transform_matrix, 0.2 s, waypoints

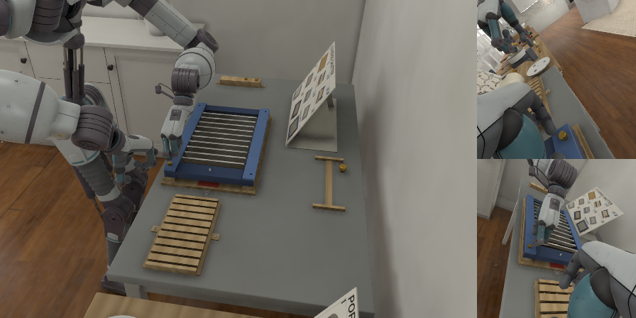R 337 -453 991, 0 0 -100, 47 88 0, 29, tips 24 24 134, 24 93 136, 9 55 93. L 355 -193 880, 2 -7 -100, 1 100 -7, 16, tips 25 -31 134, 26 -81 135, 9 -54 92. Base. Camera 757 -1329 1736, -13 80 -59, 99 16 0
right matrix: -0.881 0.473 -0.003 0.337 0.473 0.881 0.000 -0.453 0.002 -0.001 -1.000 0.991; gripper: 0.029; thumb: 0.024 0.024 0.134; index: 0.024 0.093 0.136; middle: 0.009 0.055 0.093
left matrix: -1.000 0.008 0.020 0.355 0.007 0.998 -0.070 -0.193 -0.021 -0.069 -0.997 0.880; gripper: 0.016; thumb: 0.025 -0.031 0.134; index: 0.026 -0.081 0.135; middle: 0.009 -0.054 0.092
base: 0.000 0.000 0.000

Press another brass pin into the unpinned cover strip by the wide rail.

right matrix: -0.881 0.473 -0.003 0.337 0.473 0.881 -0.001 -0.452 0.002 -0.003 -1.000 0.991; gripper: 0.030; index: 0.025 0.094 0.135; middle: 0.009 0.054 0.092
left matrix: -0.990 -0.140 0.028 0.389 -0.141 0.987 -0.075 -0.019 -0.017 -0.078 -0.997 0.886; gripper: 0.011; thumb: 0.024 -0.035 0.133; middle: 0.009 -0.054 0.091
